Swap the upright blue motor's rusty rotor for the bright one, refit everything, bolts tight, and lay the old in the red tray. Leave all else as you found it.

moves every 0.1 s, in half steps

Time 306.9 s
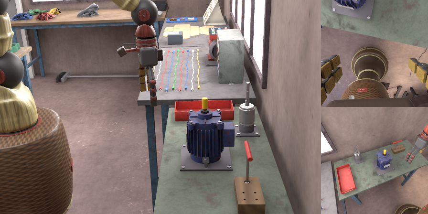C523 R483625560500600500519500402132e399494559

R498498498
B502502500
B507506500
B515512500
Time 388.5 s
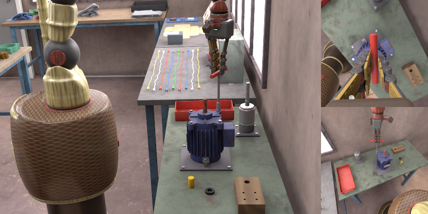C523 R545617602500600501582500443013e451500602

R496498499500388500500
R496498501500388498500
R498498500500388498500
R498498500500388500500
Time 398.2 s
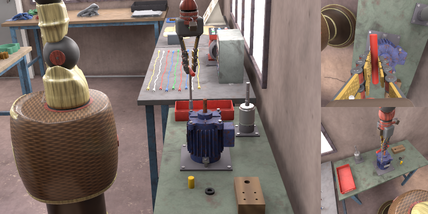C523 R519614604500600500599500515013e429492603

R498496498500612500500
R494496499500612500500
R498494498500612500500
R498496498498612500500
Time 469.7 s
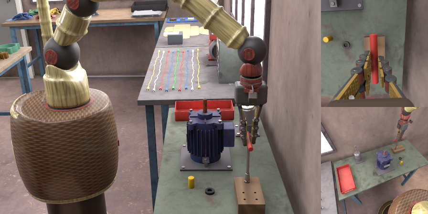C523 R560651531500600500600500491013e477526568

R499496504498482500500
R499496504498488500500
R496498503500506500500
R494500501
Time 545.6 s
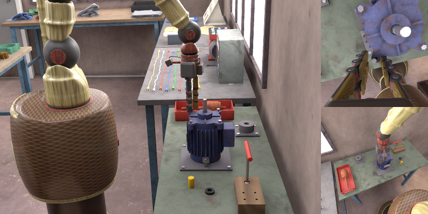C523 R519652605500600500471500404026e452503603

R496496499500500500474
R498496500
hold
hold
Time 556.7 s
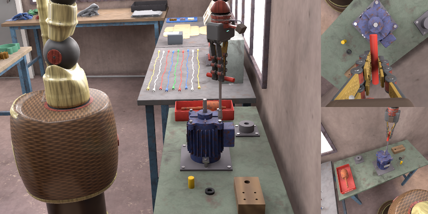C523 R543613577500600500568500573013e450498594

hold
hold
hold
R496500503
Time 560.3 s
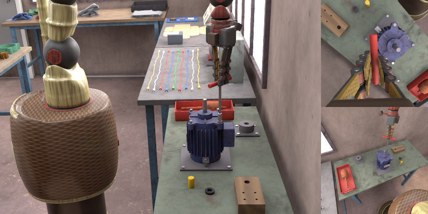C523 R543617577500600500432500574013e451499593

R498496502500606500500
R498494500500600500500
R498484500500564500500
R496472501500516498500
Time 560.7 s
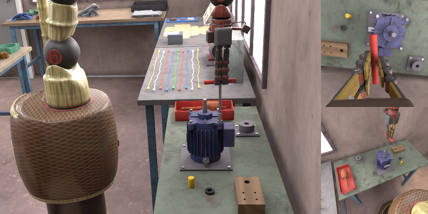C523 R543617577499600500491500600014e451499593

R496474501500458498500
R496486503502414500500
R498496502500392500500
R500498500500388500500
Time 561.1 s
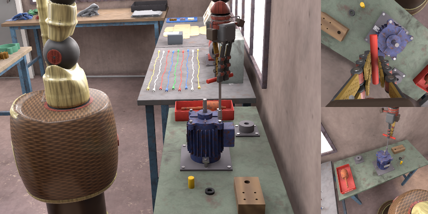C523 R543614577500600500436500577013e450498594

R498496500500388500500
R496496501502388500500
R496496501502388498500
R498496500500388498500
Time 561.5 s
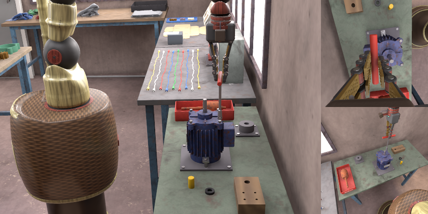C523 R543614577500600500401500516013e450498594

R498496500500388500500
R498496502500388500500
R498496502500388500500
R498494500500388500500
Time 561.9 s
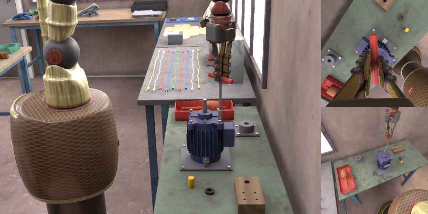C523 R543614577500600500428500431013e450498594

R496496501500388500500
R496496501500388500500
R498496500500388500500
R498496500500388500500
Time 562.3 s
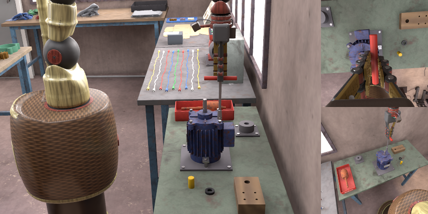C523 R543614577500600500501500400013e450498594

R498496500502388500500
R498496500502388500500
R498496500500388498500
R496496501500386498500
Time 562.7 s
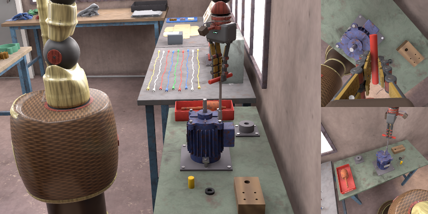C523 R543614577500600500567500425013e450498594

R496496503500386500500
R496494503500388500500
R498496502500388500500
R498496500500388500500
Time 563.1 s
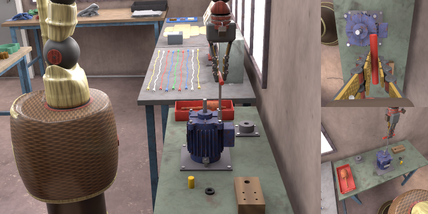C523 R543614577500600500600500509013e450498594

R498496500500388500500
R498496500502396498500
R496496501502434498500
R496496501500474500500
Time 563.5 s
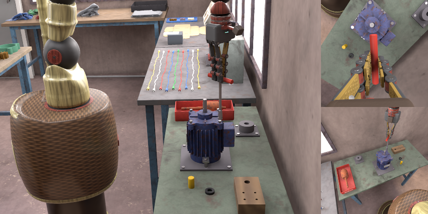C523 R543614577500600500578499562013e449498594

hold
hold
hold
hold
R496500501
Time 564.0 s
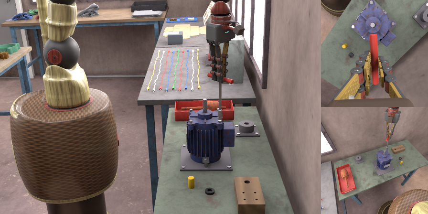C523 R543614577500600500577500564013e450498594

R496504501
R498512500
R498514500
R496510501
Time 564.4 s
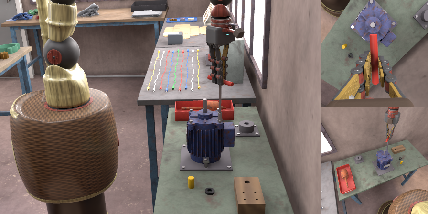C523 R543617577500600500577500564013e451499594

hold
hold
hold
R498498502
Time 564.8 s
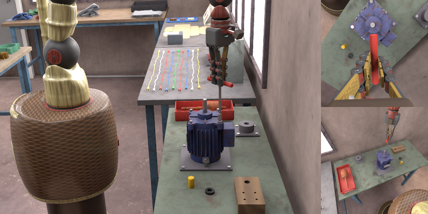C523 R543617577500600500577500564013e451499594

hold
R498500502
hold
hold
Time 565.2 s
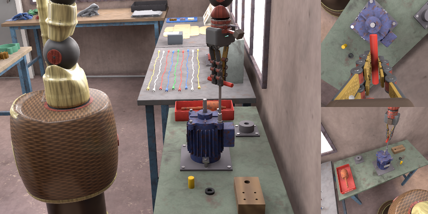C523 R543617577500600500577500564013e451499594

R498500500502544500500
R498500500500590500500
R498500500500612500500
R498500500500614500500
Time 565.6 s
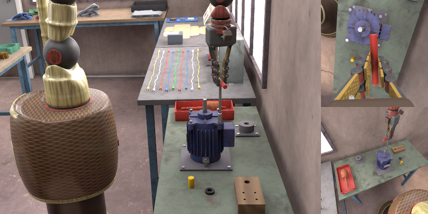C523 R543617577500600500600500508013e451499594

R498500500500614500500
R498500500500614500500
R498500500500614500500
R496500501500614500500
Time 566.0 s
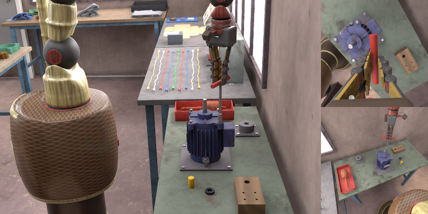C523 R543617577500600500573500432013e451500593

R496500501500614500500
R496500501500614500500
R498500500500614500500
R498500500500614500500
